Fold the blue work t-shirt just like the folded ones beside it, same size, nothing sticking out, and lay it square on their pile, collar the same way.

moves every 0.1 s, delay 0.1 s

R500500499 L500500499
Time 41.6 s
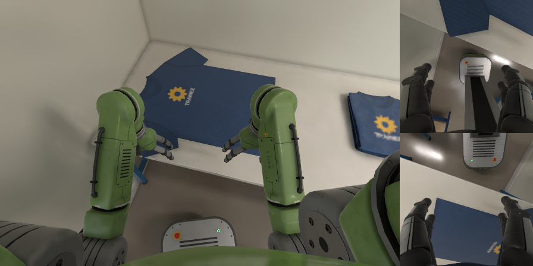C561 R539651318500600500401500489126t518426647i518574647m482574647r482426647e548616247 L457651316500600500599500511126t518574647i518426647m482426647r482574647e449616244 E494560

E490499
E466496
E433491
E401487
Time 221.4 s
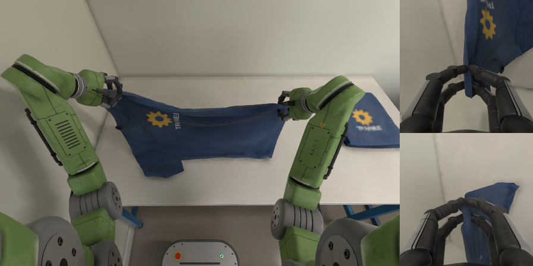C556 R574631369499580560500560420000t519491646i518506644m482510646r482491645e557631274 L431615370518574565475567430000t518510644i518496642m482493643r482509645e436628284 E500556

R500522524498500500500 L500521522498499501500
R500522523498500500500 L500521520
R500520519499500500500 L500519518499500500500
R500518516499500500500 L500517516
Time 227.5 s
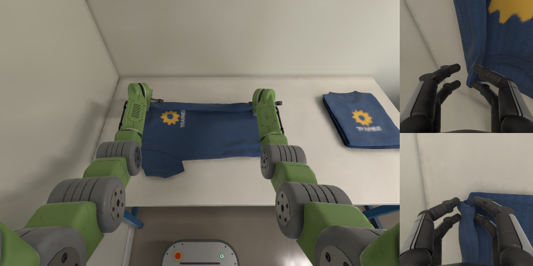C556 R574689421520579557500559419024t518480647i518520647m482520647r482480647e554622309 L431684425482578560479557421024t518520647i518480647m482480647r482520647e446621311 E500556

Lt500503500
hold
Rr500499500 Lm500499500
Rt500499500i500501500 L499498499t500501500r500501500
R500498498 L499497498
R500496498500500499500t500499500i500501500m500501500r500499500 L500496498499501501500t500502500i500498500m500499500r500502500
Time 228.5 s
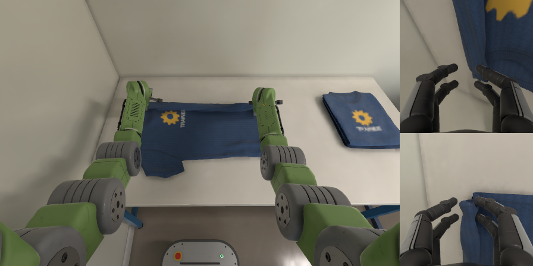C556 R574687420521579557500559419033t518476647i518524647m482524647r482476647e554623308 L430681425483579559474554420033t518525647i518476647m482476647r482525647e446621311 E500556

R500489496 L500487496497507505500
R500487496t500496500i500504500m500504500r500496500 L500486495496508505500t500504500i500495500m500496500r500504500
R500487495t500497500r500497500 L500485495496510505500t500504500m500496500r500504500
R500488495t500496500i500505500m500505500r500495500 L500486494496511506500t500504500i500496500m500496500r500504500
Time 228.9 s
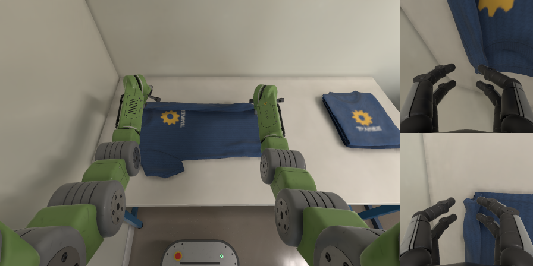C556 R574683419521579557500559419041t518472647i518528647m482528647r482472647e554624306 L430676424485581557461548421042t518529647i518471647m482471647r482529647e446621310 E500556

R500488495t500497500 L500488493496511506500t500503500m500496500r500504500
R500489495t500497500i500504500m500504500r500496500 L500489494495512506500t500502500i500497500
R500490495t500498500r500498500 L500489493495513506500
R500489494499500501500t500498500r500498500 L500489492495513506500t500501500
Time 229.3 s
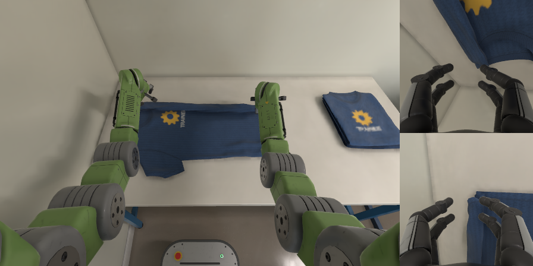C556 R574677417521579557500559419050t518467647i518533647m482533647r482467647e554626304 L431670421488583554441537429050t518533647i518467647m482467647r482533647e445620310 E500556

R501489493498499501500r500499500 L500489491495514506500t500501500m500499500r500501500
R501488493497499501500r500499500 L500489490495515507500t500501500i500499500
R501490492496500501500t500499500 L500491489495515507500t500501500m500499500r500501500
R501489492496500501500i500501500m500501500r500499500 L500490489495515507500t500501500m500499500r500501500
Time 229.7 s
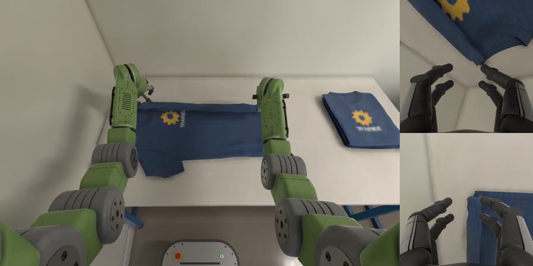C556 R574673414519582554500555417051t518466647i518533647m482533647r482466647e554625303 L431666417490586550423525442051t518534647i518466647m482466647r482534647e444620309 E500556

R501489492495499502500 L500491489494516507500
R501489491495499502500t500499500i500502500m500502500r500499500e503496505 L501491489494516506500t500501500i500498500m500498500r500502500
R501489491494499502500r500499500e503495505 L501491489495516506500m500499500
R502490490493499502500t500499500r500499500e504493507 L500492488494517507500t500501500m500499500
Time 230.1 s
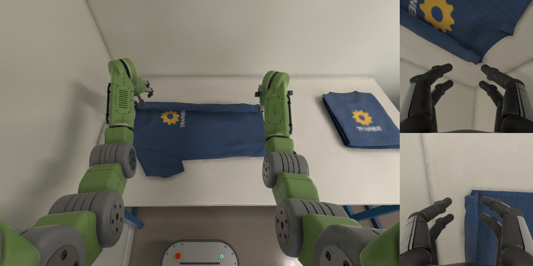C556 R574669411517586549500550413053t518465647i518535647m482535647r482466647e555624304 L431663413493589545410514458053t518535647i518465647m482465647r482535647e443619308 E500556

R502490490493499502500r500499500 L500492487494517507500t500501500m500499500
R501493490494499503500t500499500i500501500r500499500 L501493488494517507500t500501500
R501492491494499503500r500499500 L501494488494517507500
R501493490493499502500t500499500m500501500r500499500 L501495488494516506500t500501500i500499500m500499500r500501500
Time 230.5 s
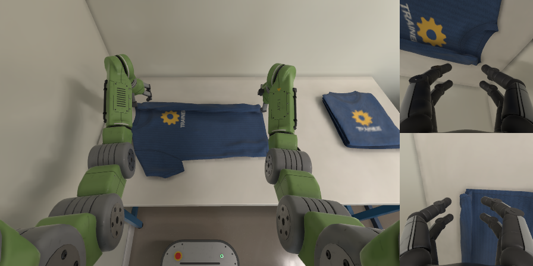C556 R575666407513590541500541409055t518465646i518535647m482535647r482465647e557622305 L431660408494592539402501483055t518536647i518465647m482465647r482535647e443619308 E500556

R501493490494499502500t500499500r500499500 L500496488494516506500
R502495490495499502500t500499500i500501500m500502500r500499500 L501497488494516506500t500501500m500499500
R502497490495499502500r500499500 L501497489495516506500m500499500r500501500
R501498490495499501500 L501498489495515505500e500498502
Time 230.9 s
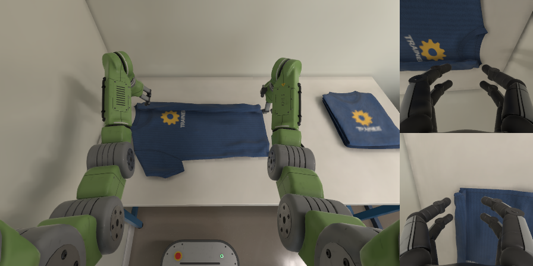C556 R576664403509594533500534406056t518464646i518536647m482536647r482464647e558620307 L432659403495594533401492507056t518536647i518464647m482464647r482536647e443617307 E500556

R501499491495500501500 L500499490495515505500e500499503
R501499491495500501500 L500499490495515505500i500499499
R501499491496499501500 L501500490495515504500
R501499490496500501500 L501500490495516504500
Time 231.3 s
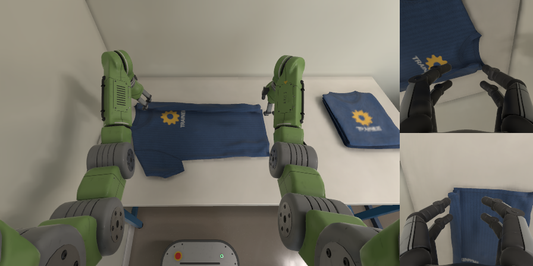C556 R576664399507596526500526403057t518464646i518536647m482537647r482464647e559618307 L432659398495596526407486534057t518537647i518463647m482464647r482537647e443617307 E500556

R501499490496500501500 L501500490495516503500
R501499490496500502500 L501501490496516503500
R501500491496500502500 L500501490496516503500
R501500491496500501500 L501502489496516502500
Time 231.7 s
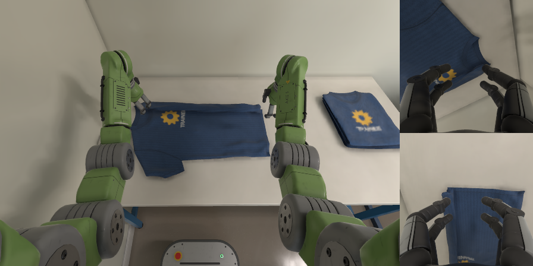C556 R576664395505598520500520402057t518464646i518536647m482537647r482464647e560617307 L432660394496598521419484557057t518537647i518463646m482464647r482537647e443616306 E500556

R501500490496499501500 L501501490496516502500
R501500490496499501500 L501502490496516502500
R501500490496500501500 L500502490496516501500
R501500490496500501500 L500503490496516501500
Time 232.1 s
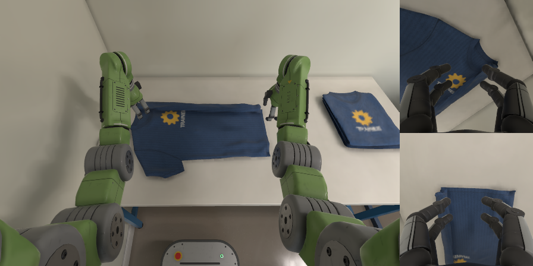C556 R577664392504599515500515401057t518464646i518536647m482537647r482464647e560617307 L433660391498599517434486574057t518537647i518463646m482464647r482537647e443616305 E500556

R501501490496500501500 L501503491496516501500
R501502490496500501500 L501504490496516501500
R501502490496500501500 L501505490496516501500
R501502490497500501500 L501505490496517501500
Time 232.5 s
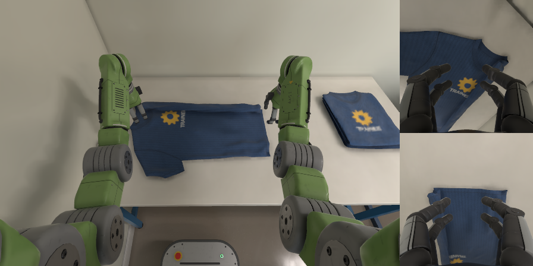C556 R577665387502600509500509400057t518464646i518536647m482537647r482464647e561616307 L433663386500599510457491590057t518537647i518463646m482464647r482537647e443615304 E500556

R501502490497500501500 L501505491496517501500
R501503490496500500500 L501505491496516501500
R501503491496500500500 L501506491496515501500
R501503492497500501500 L501506492497514500500
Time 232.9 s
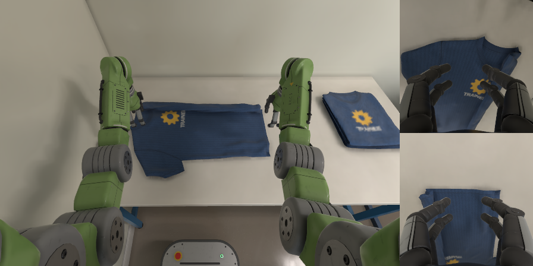C556 R578667384501600504500504400057t518464646i518536647m482537647r482464647e561617306 L434665383500600505478495597057t518537647i518463646m482464647r482537647e443615304 E500556

R501502492498500501500 L501506493497512500500
R501502493498500500500 L501505494498509501500
R500502494 L501503495498508501500
R500501495499500500500 L500502496499506500500
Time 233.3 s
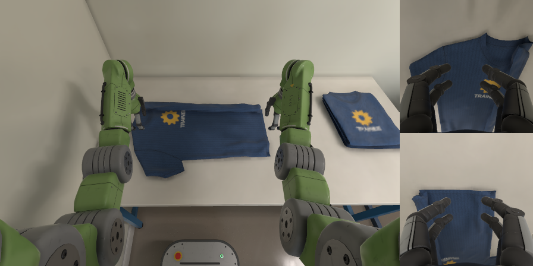C556 R578668381500600501500501400057t518464646i518536647m482537647r482464647e562617305 L434668380500600500497500600057t518537647i518463646m482464647r482537647e443615304 E500556

L500501497500503500500
R500500498 L500501497500501500500
hold
hold
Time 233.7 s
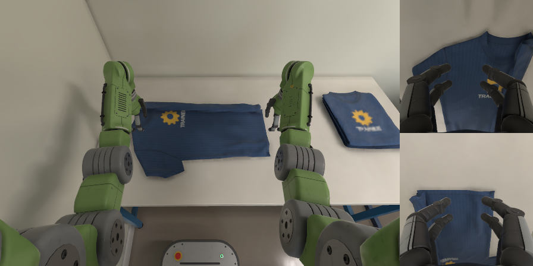C556 R578669380500600500500500400057t518464646i518536647m482537647r482464647e562617305 L434669380500600500500500600057t518537647i518463646m482464647r482537647e443615303 E500556

hold
R498502499 L498502499
R495507499 L496507498
R492515498 L493515497
R491521498 L491522497
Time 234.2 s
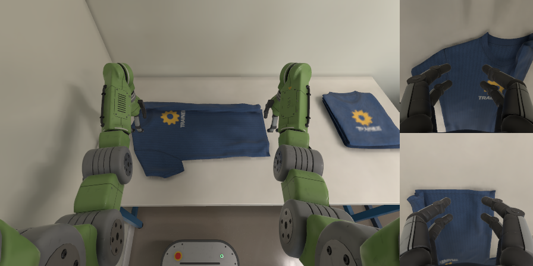C556 R577671380500600500500500400057t518464646i518536647m482537647r482464647e561618305 L433671380500600500500500600057t518537647i518463646m482464647r482537647e443616303 E500556

R491524498 L491525497
R492525499 L492525497
R494527498 L495526497
R496527498 L497527498
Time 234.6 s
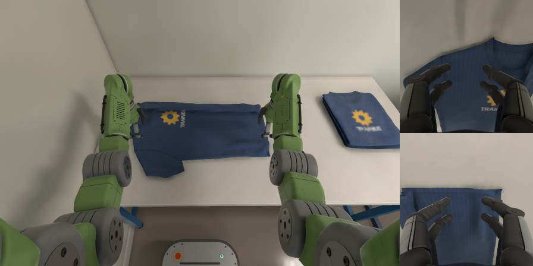C556 R573682380501600500500500400057t518464646i518536647m482537647r482464647e559622304 L429682379500600500499500600057t518537647i518463646m482464647r482537647e441619302 E500556

R499526498 L499526498
R500524499 L500524498
R500518499 L500518498
R500512498 L500511499
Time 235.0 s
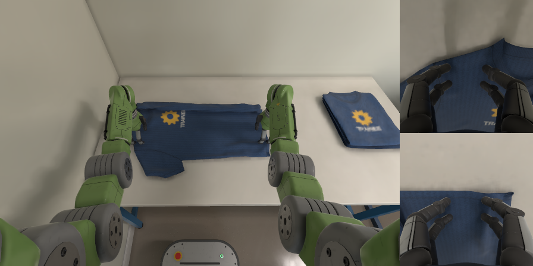C556 R573694380500600499500499400057t518464646i518536647m482537647r482464647e559624304 L429694378500600499500501600057t518537647i518463646m482464647r482537647e441623302 E500556

R500507499 L500507499
R500505499 L500506499
R500505498 L500504498
R500506498m500499500 L500504498
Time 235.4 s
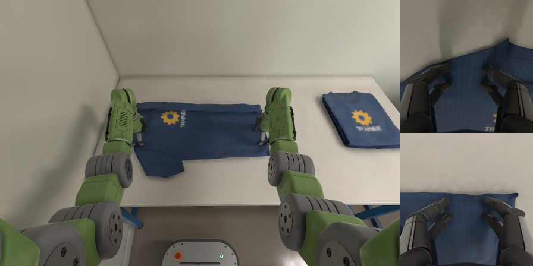C556 R573697380500600500500500400058t518464646i518537647m482538647r482464647e559625305 L429697379500600500500500600057t518537647i518463646m482463647r482536647e441623303 E500556

hold
Rm500499500 L500504499i500500501m500499500
Rt500503500i500496500m500496500r500504500 Lt500497499i500504500m500504499r500496499
Rt500509499i500486498m500487498r500513498 Lt500491499i500513499m500513498r500487498
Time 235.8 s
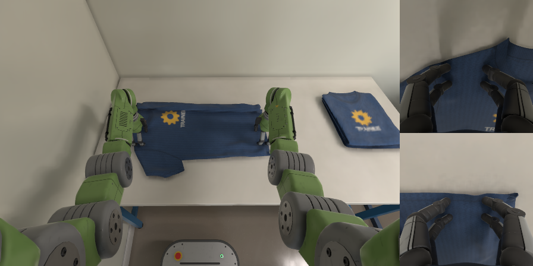C556 R573697381500600500500500400057t518464646i518537646m482537646r482464647e559624306 L429697380500600500499500600057t518536646i518463646m482464646r482536646e441623304 E500556

Rt500516497i500477495m500477496r500522495 Lt500485497i500522495m500522495r500478495
Rt500515497i500479495m500479496r500521495 Lt500486498i500521496m500520496r500480496
Ri500488498m500487498r500512497 Lt500490499i500512498m500512498
Rt500504501i500497502m500497501r500503501 Li500503501m500504501r500496501
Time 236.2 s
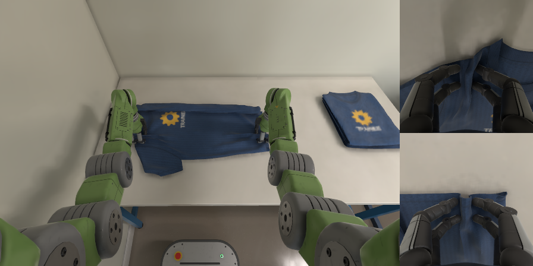C556 R573697380500600500500500400021t518479644i518516642m482517643r482484642e559624305 L429698379500600500499500600022t518522644i518483642m482484642r482517643e441623304 E500556

Rt500501502i500502503m500501503r500499503 Lt500498501i500499502m500499502r500501502
Rt500499502i500503503m500503503r500497503 Li500498502m500498502
Rt500500501 Lt500501502i500497502m500497502r500503502
Rt500499501i500504502m500504502r500498501 Li500497502m500497502r500503502
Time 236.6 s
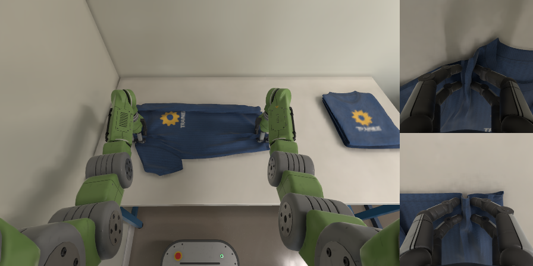C556 R573697381500600501500501400018t518481645i518515644m482516644r482483645e559625305 L429697379500600501500499600019t518519645i518483645m482484644r482517645e441624303 E500556

Rt500495501i500508502m500508502r500493501 Lt500506501i500492502m500493502r500508502
Rt500490501i500514502m500513502r500488501 Lt500510501i500488502m500488502r500512502
Rt500489501i500515502m500514502r500487501 Lt500511501i500487501m500487501r500513501
Rt500491501i500514502m500513502r500489501 Lt500509501i500488501m500487501r500511501
Rt500494501i500512502m500512502r500491501 Lt500506501i500490501m500490501r500509501
